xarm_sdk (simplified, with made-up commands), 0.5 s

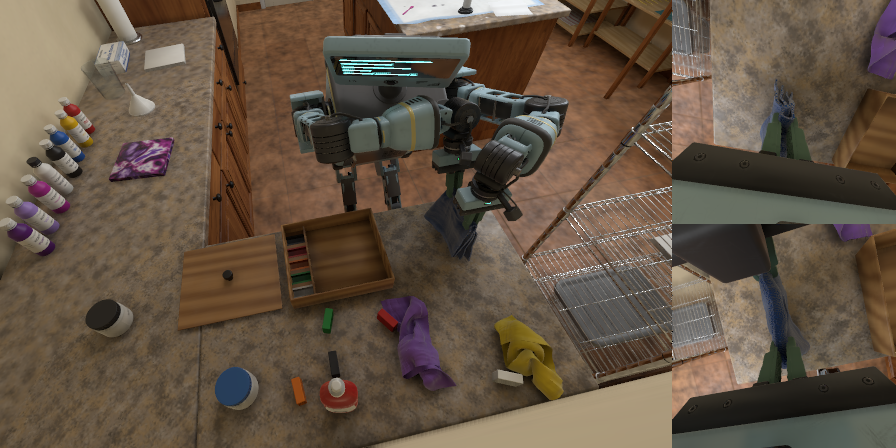R 454 92 1080, 37 0 -93, -1 -100 -1, 9. L 560 95 1075, 3 0 -100, -1 -100 0, 9. Base. Camera 963 -300 1763, -57 7 -82, 19 98 -5
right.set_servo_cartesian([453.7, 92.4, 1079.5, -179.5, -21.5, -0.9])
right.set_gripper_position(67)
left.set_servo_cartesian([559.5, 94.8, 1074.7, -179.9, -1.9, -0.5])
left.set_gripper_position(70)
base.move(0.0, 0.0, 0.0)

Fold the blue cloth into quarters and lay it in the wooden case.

right.set_servo_cartesian([451.8, 93.7, 1113.8, -179.7, -21.1, -0.8])
right.set_gripper_position(47)
left.set_servo_cartesian([557.8, 94.4, 1107.6, -179.8, -2.4, -0.5])
left.set_gripper_position(52)
base.move(0.0, 0.1, 0.0)
